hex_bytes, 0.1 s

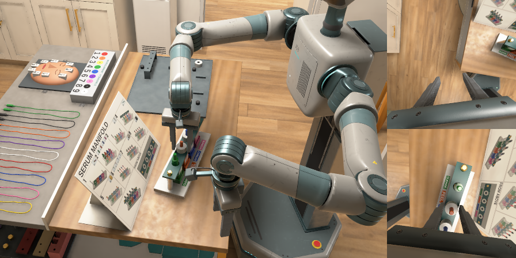R -28 1057 1010, 1 100 0, -98 1 18, 47. L 89 904 594, 0 100 0, -19 0 98, 71. Base. Camera 1181, 1 69 72, 100 -2 0

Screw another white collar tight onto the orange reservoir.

8008008068028029B6BDB80080080080080080072C800800800
